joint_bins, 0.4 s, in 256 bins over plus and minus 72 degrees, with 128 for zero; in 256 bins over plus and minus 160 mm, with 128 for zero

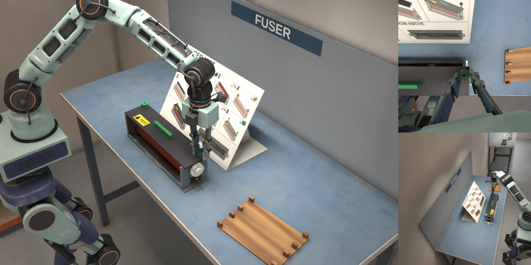R joints 19 43 -40 87 30 62 -83, 415 -392 128, 0 1 -100, 28 -96 -1, 27. Torso joints 387. Base. Camera -201 -1255 1013, 46 65 -61, 81 -59 -2

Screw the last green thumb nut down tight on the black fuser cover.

118 136 110 128 143 134 203 39 129 128 128 128
